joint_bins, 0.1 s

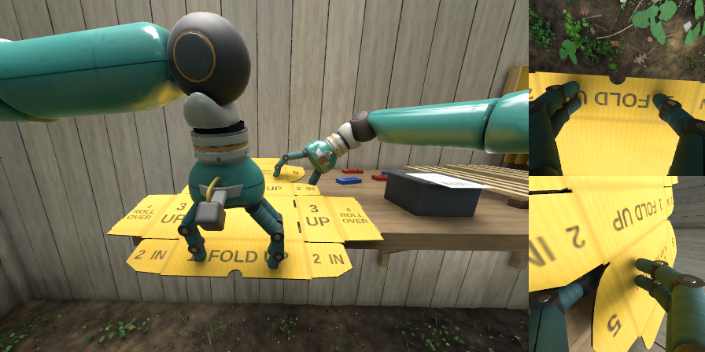R joints 86 38 -48 54 111 -62 -64, 673 -28 42, 12 78 -62, 9 61 79, 44, tips 0 -31 145, 12 30 147, -12 30 147. L joints 90 47 -68 123 68 -92 5, 414 58 3, 17 -2 -98, -2 100 -3, 90, tips 0 54 145, 12 -53 147, -12 -53 147. Torso joints 412. Base. Head 3 14. Camera 193 5 172, 97 5 -24, 5 -100 0

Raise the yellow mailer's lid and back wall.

129 126 128 126 128 128 128 89 128 128 128 128 128 128 128 128 128 131 129 131 129 133 126 128 182 128 128 128 128 128 128 128 128 128 128 128 128 128 128 128
